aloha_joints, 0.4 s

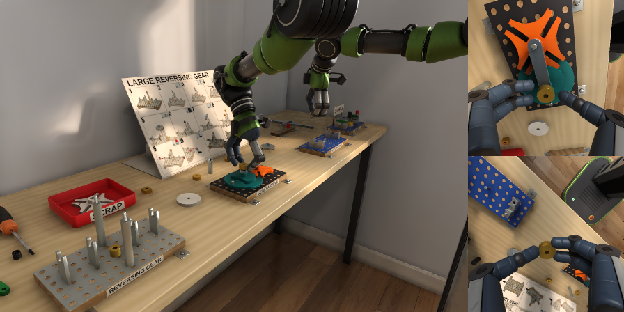R joints 1 -21 111 -30 -63 -129, 377 -278 953, 0 0 -100, -70 71 0, 16, tips 0 -17 129, 12 15 130, -12 17 131. L joints -28 18 53 6 -109 10, 424 29 856, 1 0 -100, -95 31 -1, 33, tips 0 26 129, 12 -25 131, -12 -25 131. Torso joints 835. Base. Camera -21 654 1177, 57 -74 -35, -79 -62 2
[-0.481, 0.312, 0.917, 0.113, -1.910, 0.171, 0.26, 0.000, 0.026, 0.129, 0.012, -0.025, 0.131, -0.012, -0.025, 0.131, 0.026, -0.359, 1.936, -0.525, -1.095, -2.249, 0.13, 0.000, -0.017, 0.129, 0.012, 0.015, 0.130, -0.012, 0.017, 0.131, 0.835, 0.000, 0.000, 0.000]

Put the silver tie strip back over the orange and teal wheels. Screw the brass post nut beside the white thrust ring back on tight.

[-0.343, 0.159, 1.128, 0.637, -1.601, 1.079, 0.27, 0.000, 0.027, 0.129, 0.012, -0.025, 0.131, -0.012, -0.025, 0.131, 0.026, -0.359, 1.937, -0.525, -1.095, -2.249, 0.01, 0.000, -0.013, 0.127, 0.012, 0.012, 0.128, -0.012, 0.011, 0.128, 0.835, 0.000, 0.000, 0.000]
